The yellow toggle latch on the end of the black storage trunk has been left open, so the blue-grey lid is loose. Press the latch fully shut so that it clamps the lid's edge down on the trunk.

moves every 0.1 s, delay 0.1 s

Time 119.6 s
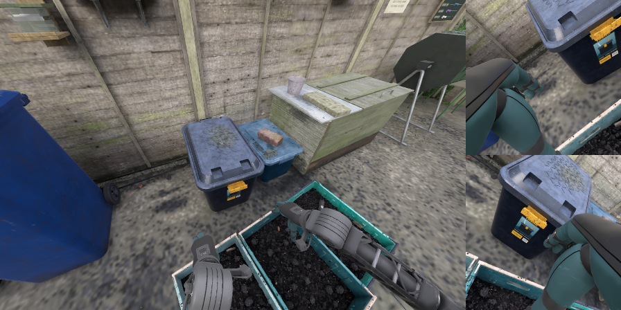C543 R548652312501600500460500592096t515488623i521606624m504606625r487607622e629627237 L480650284500600499540499408096t515512623i521394624m504394625r487393622e463654193

hold
B505500504
B518500515
B532500526
B537499531
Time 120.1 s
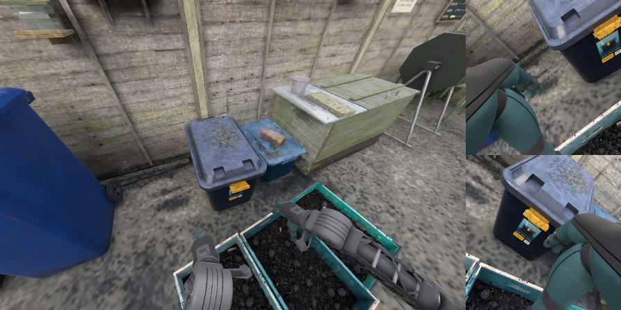C544 R548652311501600500460500592096t515488623i521606624m504606625r487607622e628627238 L480650283500600499540499408096t515512623i521394624m504394625r487393622e463654194

B531498526
B516499513
hold
hold
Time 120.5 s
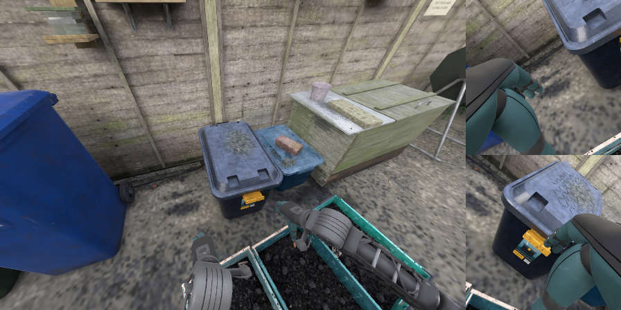C543 R548651313500600501460500592096t515488623i521606624m504606625r487607622e629627236 L480649285500600500540500408096t515512623i521394624m504394625r487393622e464654192

hold
hold
hold
hold
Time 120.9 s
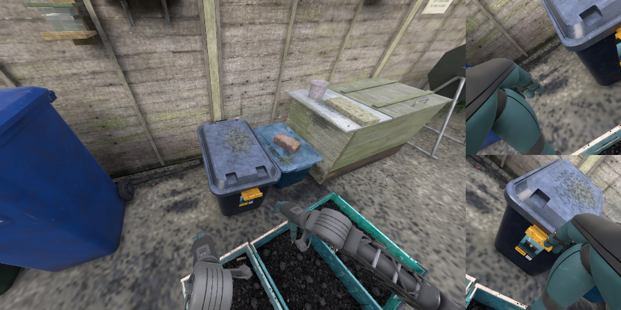C543 R548652312500600500460500592096t515488623i521606624m504606625r487607622e629627237 L480650284500600499540499408096t515512623i521394624m504394625r487393622e463654193

hold
hold
hold
R499510507504501502500
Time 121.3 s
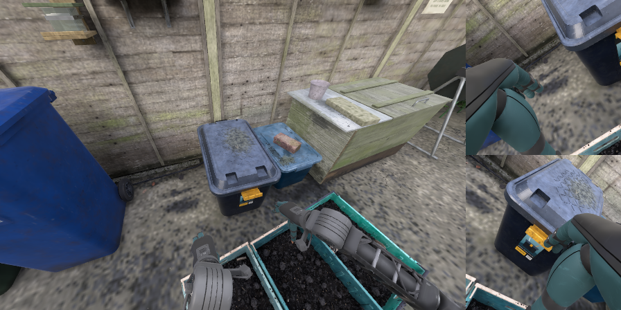C543 R548652312501600500460500592096t515488623i521606624m504606625r487607622e629627237 L480650283500600499540499408096t515512623i521394624m504394625r487393622e463654193

R499522511509502503500
R499533513513502505500
R498539515516502506500
R498542519517503506500
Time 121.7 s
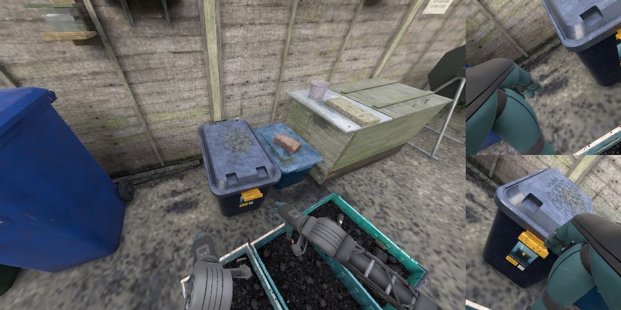C543 R547664319494598517463482591096t515488623i521606624m504606625r487607622e625632226 L480650283500600499540499408096t515512623i521394624m504394625r487393622e463654193

R497543521518503506500
R497543522518503507500
R497543521518503507500
R497542522518503506500
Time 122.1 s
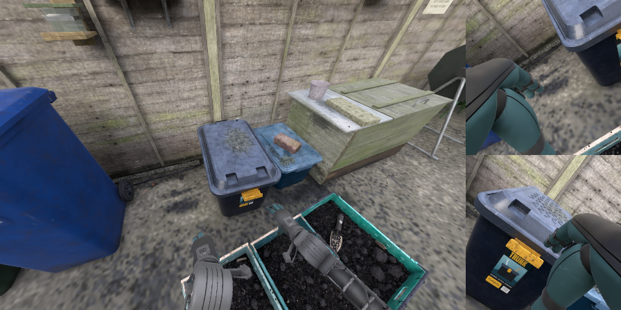C543 R546682329487590542470456585096t515488623i521606624m504606625r487607622e611642213 L480650284500600499540499408096t515512623i521394624m504394625r487393622e463654193

R496542523518502506500
R495542525518502506500
R495542524517503506500
R495535520514502506500
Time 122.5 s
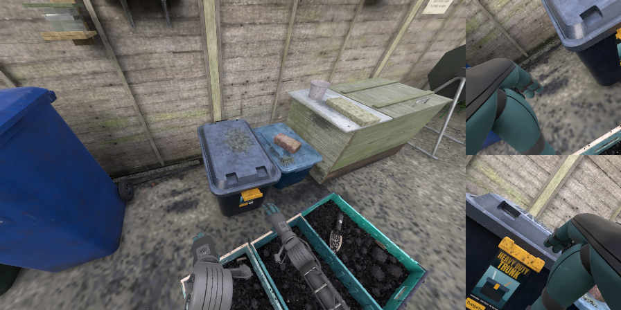C543 R545700339481575564477433571096t515488623i521606624m504606625r487607622e584652209 L480650284500600499540499408096t515512623i521394624m504394625r487393622e463654193

R495527515511501504500
R499514509506501502500
R501505503502501501500
R502500500
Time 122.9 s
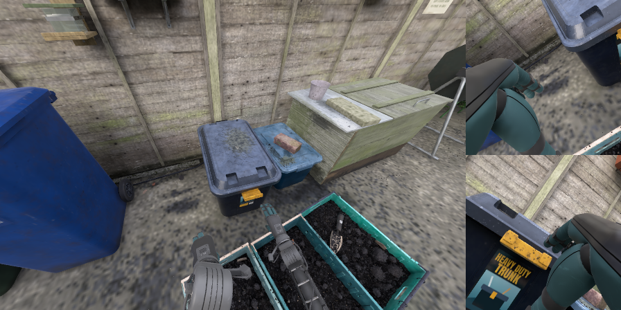C543 R544707344479567571481426564096t515488623i521606624m504606625r487607622e573655214 L480650284500600499540499408096t515512623i521394624m504394625r487393622e463654193

hold
hold
hold
R494514506e497502512
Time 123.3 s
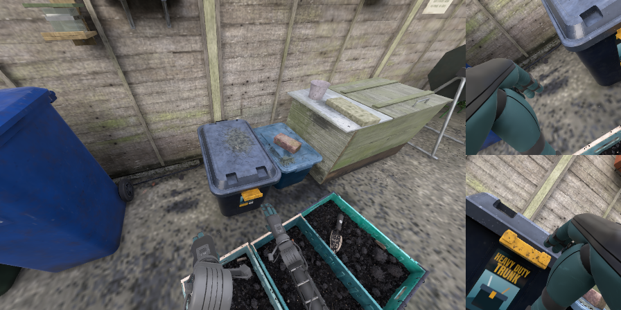C543 R544707344479567572481426564096t515488623i521606624m504606625r487607622e572655214 L480650284500600499540499408096t515512623i521394624m504394625r487393622e463654193

R488528511e491503525
R484532515e488503532
R484530517e487502535
R485528521
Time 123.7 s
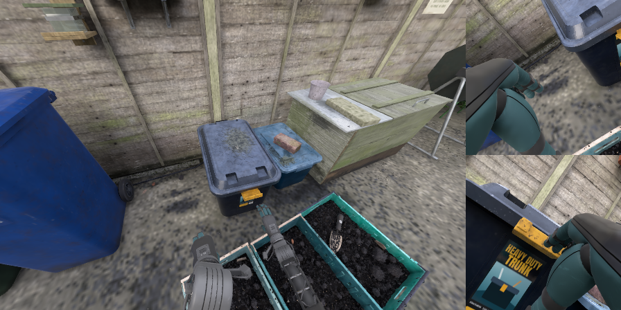C543 R539718348479567572482425564096t515488623i521606624m504606625r487607622e569656223 L480650284500600499540499408096t515512623i521394624m504394625r487393622e463654193

R487524523
R488514524
R489504522
R493494516500500500500
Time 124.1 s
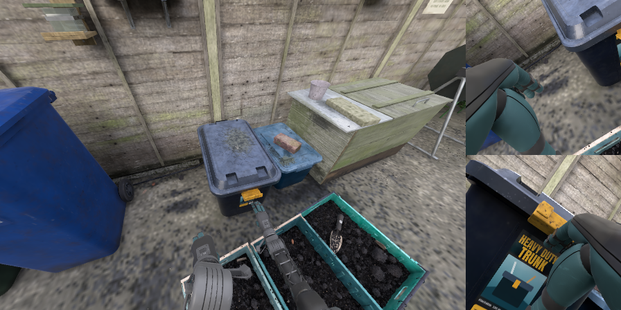C543 R534726358479566572482425564096t515488623i521606624m504606625r487607622e563655240 L480650284500600499540499408096t515512623i521394624m504394625r487393622e463654193

R496487510501500500500
R499482505502500500500
R499480503503500501500
R498480506504500501500
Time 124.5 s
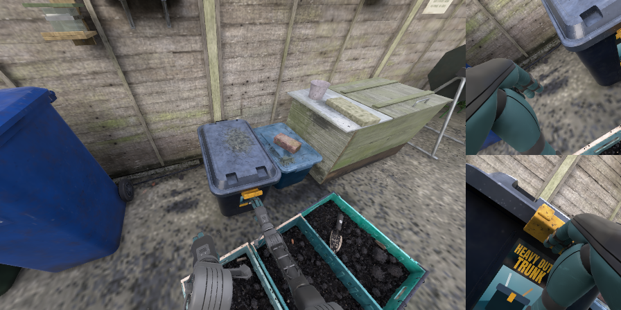C543 R532720363479565573482424562096t515488623i521606624m504606625r487607622e562654243 L480650283500600499540499408096t515512623i521394624m504394625r487393622e463654193

R497482510503500501500
R496486513503500501500m500501500
R496489514503500501500
R496493513503500501500
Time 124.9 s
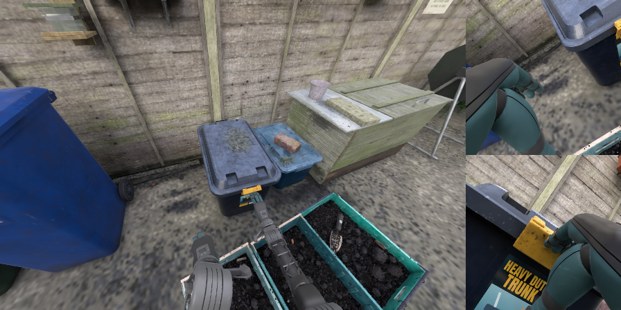C543 R531712367478561577483420558096t515488623i521605624m504606625r487607622e561654244 L480650284500600499540499408096t515512623i521394624m504394625r487393622e463654193

R496496513
R497499511
R497500510
R497500511500500500500
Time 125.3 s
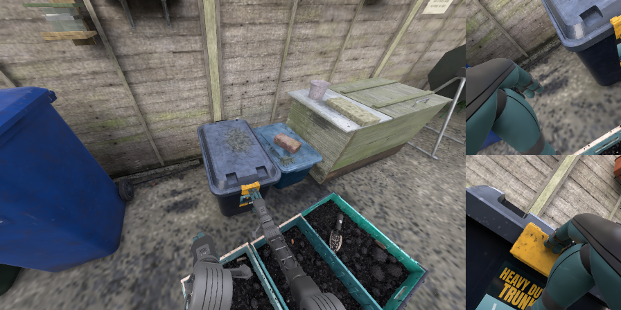C543 R530711371478559578484419556096t515488623i521606624m504605625r487607622e560653248 L480650283500600499540499408096t515512623i521394624m504394625r487393622e463654193

R496500513m500503500
R496499515m500504500
R495499516
R495499516m500505500
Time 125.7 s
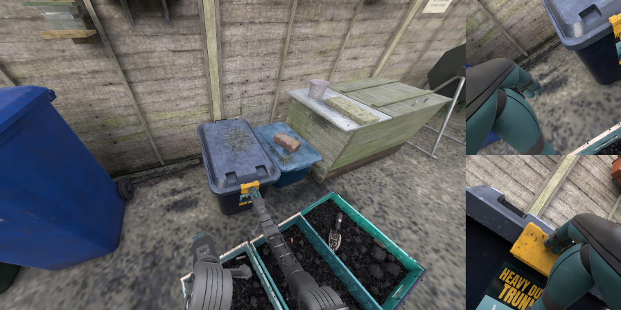C544 R529711373478557579485418555096t515488623i521606624m504604625r487607622e559651253 L480650283500600499540499408096t515512623i521394624m504394625r487393622e463654194

R495498516
Rm500506501
hold
R496498515m499507501
R498498505
R502497493m499509500
